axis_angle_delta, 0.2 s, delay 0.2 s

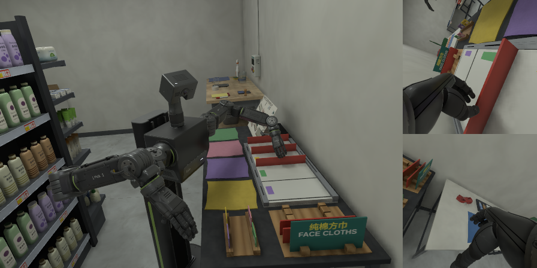R 358 -440 317, 0 0 -100, 100 0 0, 81, tips 13 -10 103, 18 89 104, 3 90 105, -11 90 102, -24 88 86. L 381 492 84, 34 10 -93, -26 97 1, 15, tips 13 -26 105, 18 -53 105, 3 -53 105, -11 -53 102, -24 -55 92. Base. Camera 724 -842 782, -51 78 -37, 85 51 -10

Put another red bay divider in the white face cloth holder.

right position: 0.0 0.0 0.0
left position: 4.1 -7.3 2.9; rotation: -0.60 0.80 0.02 0.1; gripper: 1.5; thumb: 0.0 0.0 0.0; index: 0.0 0.0 0.0; middle: 0.0 0.0 0.0; ring: 0.0 0.0 0.0; little: 0.0 0.0 0.0
base: 0.0 0.0 0.0
